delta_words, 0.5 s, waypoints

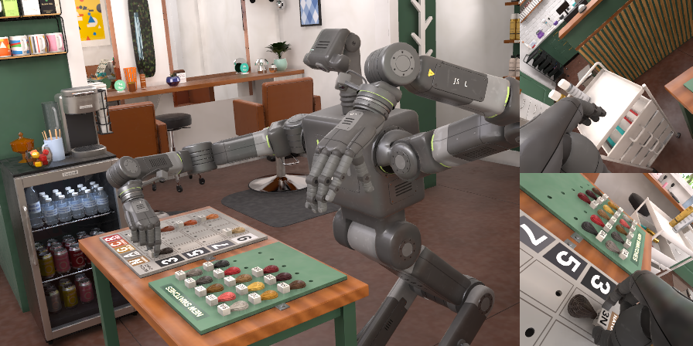R -326 553 1386, 0 100 0, 53 0 -85, 13, tips 15 28 124, 15 67 126, 7 45 62, -10 43 56, -22 42 51. L 110 282 889, 0 100 0, 85 0 53, 96, tips 15 12 123, 21 -106 124, 4 -106 125, -13 -107 122, -28 -104 102. Base. Camera 1430, -2 26 97, 100 8 0

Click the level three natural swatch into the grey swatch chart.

R right 6 up 19 near 14 tipnear 4 cw 1 tipright 3 open 7t500495500i500504500m500499510r500497508l501498507 L right 0 B500500500
